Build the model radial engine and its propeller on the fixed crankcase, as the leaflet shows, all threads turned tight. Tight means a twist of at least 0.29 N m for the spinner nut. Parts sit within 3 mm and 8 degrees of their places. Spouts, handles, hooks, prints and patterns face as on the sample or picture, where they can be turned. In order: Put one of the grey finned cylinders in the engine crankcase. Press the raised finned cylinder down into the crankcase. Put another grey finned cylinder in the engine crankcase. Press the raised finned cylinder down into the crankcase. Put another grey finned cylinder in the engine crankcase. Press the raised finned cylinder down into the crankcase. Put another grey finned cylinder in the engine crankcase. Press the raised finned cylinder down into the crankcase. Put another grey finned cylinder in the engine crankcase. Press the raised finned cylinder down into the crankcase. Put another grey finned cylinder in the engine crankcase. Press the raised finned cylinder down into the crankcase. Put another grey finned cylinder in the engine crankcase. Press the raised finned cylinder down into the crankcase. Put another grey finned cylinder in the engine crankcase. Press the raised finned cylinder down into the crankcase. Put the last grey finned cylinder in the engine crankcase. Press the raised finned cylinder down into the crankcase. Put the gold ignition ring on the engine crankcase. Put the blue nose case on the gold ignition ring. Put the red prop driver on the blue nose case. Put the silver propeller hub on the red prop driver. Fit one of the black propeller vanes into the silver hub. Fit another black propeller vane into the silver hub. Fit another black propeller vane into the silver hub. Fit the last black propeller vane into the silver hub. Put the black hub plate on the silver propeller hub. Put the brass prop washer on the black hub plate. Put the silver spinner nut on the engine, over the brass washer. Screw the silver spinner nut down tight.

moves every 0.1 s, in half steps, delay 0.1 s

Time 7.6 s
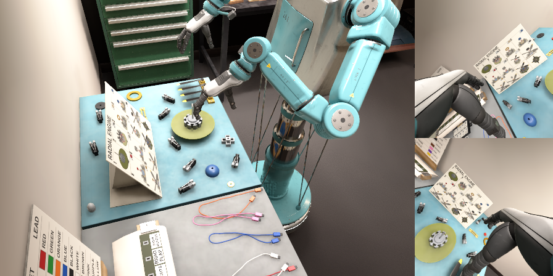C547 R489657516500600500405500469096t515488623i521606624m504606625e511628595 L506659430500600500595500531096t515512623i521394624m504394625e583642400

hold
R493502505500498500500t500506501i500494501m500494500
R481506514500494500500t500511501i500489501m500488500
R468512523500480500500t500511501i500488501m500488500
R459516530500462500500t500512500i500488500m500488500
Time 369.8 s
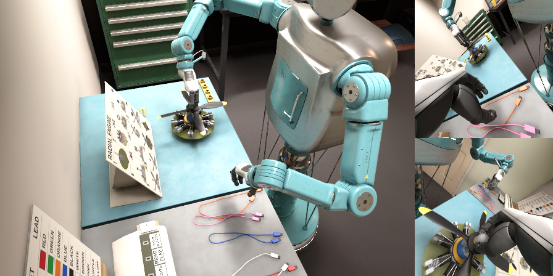C547 R486706494501600497517497401016t516532624i521562625m504563626e508631577 L531714397500600500553500415040t515481624i521426626m504426625e605693375

R496502500500548502500t500513496i500492497m501494497
R496502502502548502500t500515495i500491497e504466500
R496502502502544500500t500518494i499489497m500493497e507492509
R498502500500544500500t500519493i499488496m500492497e510528517
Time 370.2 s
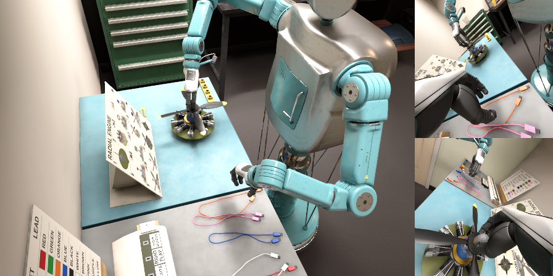C547 R486706494500600497480497402016t516532624i522562625m504563625e510624579 L531714397500600500553500415040t515481624i521426626m504426625e605693375

R496500502502544502500t501520493m500491497
R496500502502546504500
R496502502502552502500t501516495i499491497m501492497
R496502502502570502500t501518494i499490497
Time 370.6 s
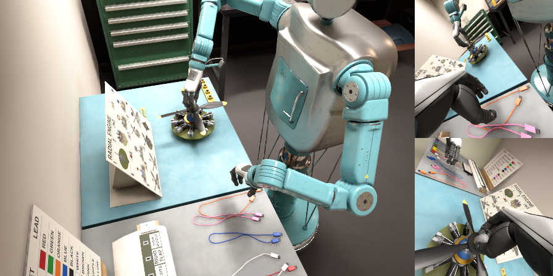C547 R486706494499600497450497413015t515532624i522561625m504563625e512630582 L531714397500600500553500415040t515481624i521426626m504426625e605693375

R494502501502590502500t501516495i499491497
R494502501500606502500t501515495i499492497m500493497e461534442
R494500501500616502500t500514495
R494500501502620500500t500514496e450534395
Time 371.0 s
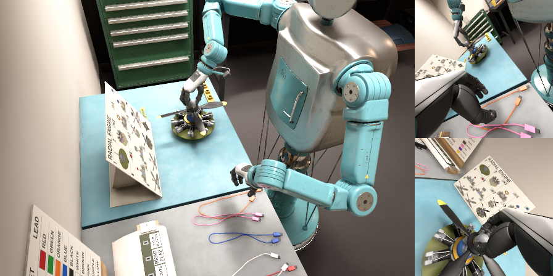C547 R486706494498600498409497458016t516531624i522561625m505563625e508638576 L531714397500600500553500415040t515481624i521426626m504426625e605693375

R496500504502622500500t500516495e459534386
R498500504502610502500t501520493i499491497e468512392
R500500502504590500500e475480407
R500500504504564500500e482464432
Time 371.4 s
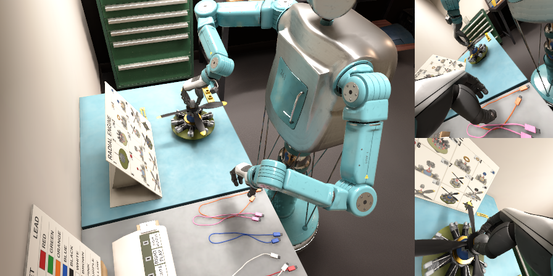C547 R485706493497600500408497540016t516531624i522561624m504562625e499644554 L530714397500600500553500415040t515481624i521426626m504426625e605693375

R500500504502542500500i499490497m500493497e490468457
R500500504502522500500
hold
hold
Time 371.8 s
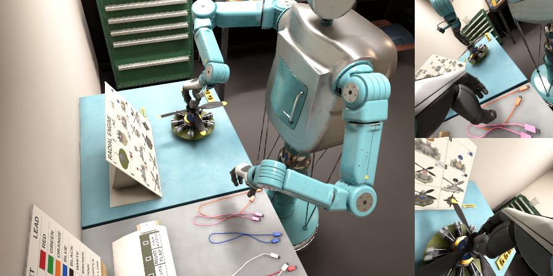C547 R485706493497600502427497569015t516531624i522561625m504562625e497638544 L530715397500600500553500415040t515481624i521426626m504426625e605693375

Rt500513496i499494498m500496498
Rt500503500i500499500m500499500
Rt500499500i500501500m500501500
Rt500499500i500502500m500502500
Rt500499500i500502500m500502500
Rt500499499i500503500m500503500
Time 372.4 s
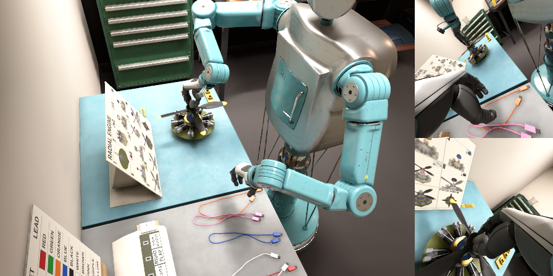C547 R485706494497600502428496569020t516528624i522562625m504563625e496638543 L530714397500600500553500415040t515481624i521426626m504426625e605693375

Rt499498499i500503500m500503500
Rt499498499
hold
Rm500501500
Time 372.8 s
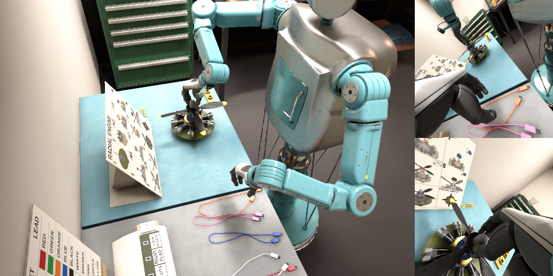C547 R485706494498600503428496569026t516526623i522566625m504567625e496638543 L530714397500600500553500415040t515481624i521426626m504426625e605693375

R500500500500498500500t500500501i500501500m500501500
R500500500500488500500i499502500m500502500
R500500500498474500500
R500500500500450500500i499502500e503476532
R500500500500428500500
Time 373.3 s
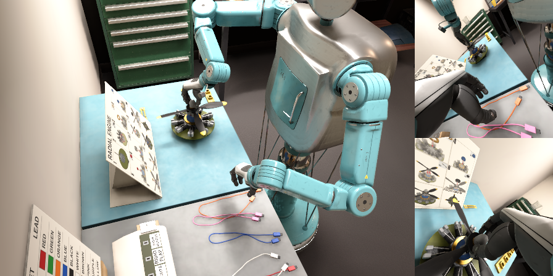C547 R485706494497600502422497562028t515525624i521567625m504569625e497637545 L530714397500600500553500415040t515481624i521426626m504426625e605693375

R500500500500404500500
R502500502500388498500e530470603
R502500502500380498500t500499500
R502500500498378500500e550468605
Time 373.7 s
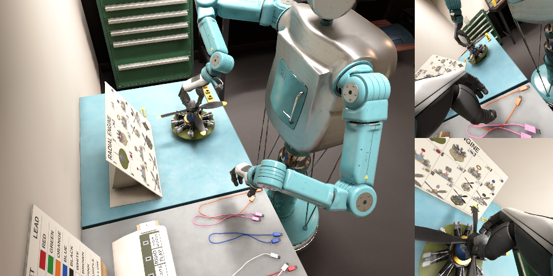C547 R485706494497600501400497501029t516525624i521569625m504569625e500631560 L530714397500600500553500415040t515481624i521426626m504426625e605693375

R502502502498380500500
R502500502498390498500
R498498500498424500500
R496496498498456500500e501460490
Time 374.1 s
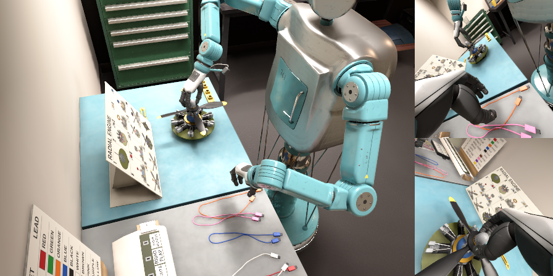C547 R486707494498600499434498425029t515525624i521569625m504569625e509624577 L530714397500600500553500415040t515481624i521426626m504426625e605693375

R498498500500470500500
R500500500500472500500
R500502502500472498500e494472477
R498500502500472498500e497484488
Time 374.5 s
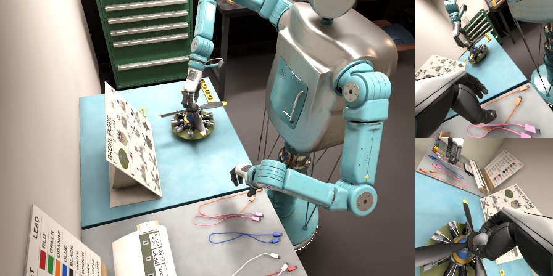C547 R486706494498600497458497409029t515525624i521569625m504569625e509616574 L530714397500600500553500415040t515481624i521426626m504426625e605693375

R498500500500470500500e498500498
R498500500500468502500
R500500500500462500500
R500500500500452500500e507584535
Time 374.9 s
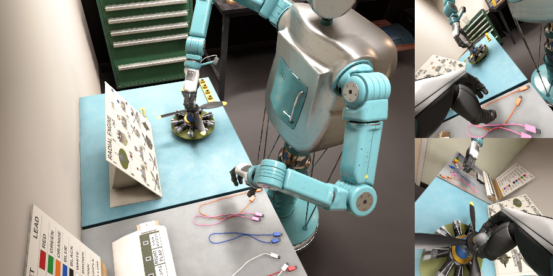C547 R485706494499600497478497402029t515525624i521569625m504569625e508616573 L530714397500600500553500415040t515481624i521426626m504426625e605693375

R502500502500448500500e505584527
R500500502500446500500
R500498500500434500500
R500500500500408500500
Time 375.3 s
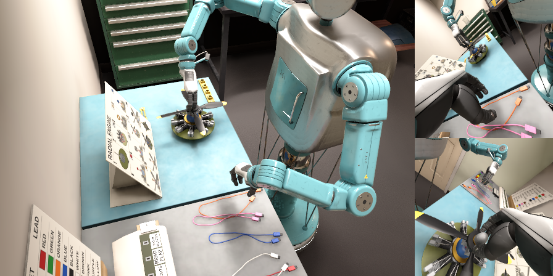C547 R485706495500600497514497401029t515525624i521569625m504569625e508631577 L530714397500600500553500415040t515481624i521426626m504426625e605693375

R498502500500388500500e458524418
R498502500500380500500
R500498498500378500500e460510390
R500500500502378500500
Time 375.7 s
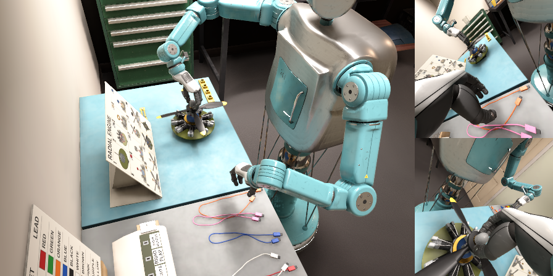C547 R485706495502600498578497437029t515525624i521569625m504569625e501636562 L530714397500600500553500415040t515481624i521426626m504426625e605693375

R498500500502378502500e478494389
R498500500502380502500e486484396
R496498500502388502500
R496500502504402502500e498486440
